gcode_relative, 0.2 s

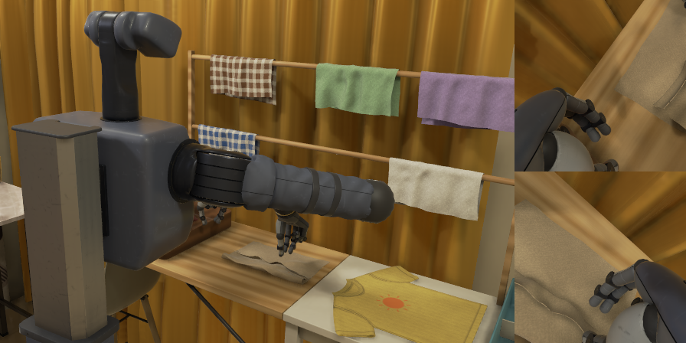R 509 -177 65, -15 1 -99, 99 -6 -15, 27, tips 15 26 124, 24 67 126, 7 68 125, -10 40 66, -21 39 60. L 532 87 94, 0 0 -100, -86 52 0, 27, tips 15 -26 124, 24 -68 125, 6 -68 125, -10 -40 66, -21 -39 60. Base. Camera -715 -689 680, 86 43 -28, 46 -89 4

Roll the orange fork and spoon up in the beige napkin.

T1 G91 G1 X15.1 Y-15.6 Z2.0 A-0.1 B-1.7 C-0.2 S27.1
T2 G91 G1 X12.6 Y-18.4 Z-4.4 A-0.1 B0.2 C5.0 S27.5
